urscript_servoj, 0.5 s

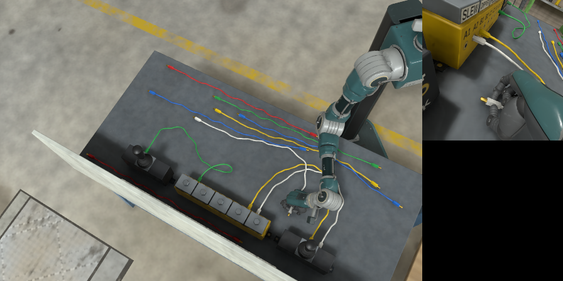R joints 3 17 21 90 -26 -101 115, 363 -508 1, 18 -20 -96, -72 -69 1, 1, tips 14 36 105, 19 58 109, 7 46 62, -10 44 56, -22 42 51. Torso joints 781. Base. Camera 704 -775 1760, -39 1 -92, 23 97 -9
servoj([0.0446, 0.2946, 0.3583, 1.5686, -0.4490, -1.7557, 2.0057])
rq_move(252)
set_thumb([0.014, 0.036, 0.105])
set_index([0.019, 0.058, 0.109])
set_middle([0.007, 0.046, 0.062])
set_ring([-0.010, 0.044, 0.056])
set_little([-0.022, 0.042, 0.051])
set_torso([0.781])
set_base([0.000, 0.000, 0.0000])

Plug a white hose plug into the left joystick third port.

servoj([0.0471, 0.2973, 0.3598, 1.5854, -0.4497, -1.7725, 1.9948])
rq_move(232)
set_thumb([0.015, 0.029, 0.106])
set_index([0.018, 0.065, 0.109])
set_middle([0.007, 0.045, 0.064])
set_ring([-0.010, 0.043, 0.057])
set_base([0.000, 0.000, 0.0001])
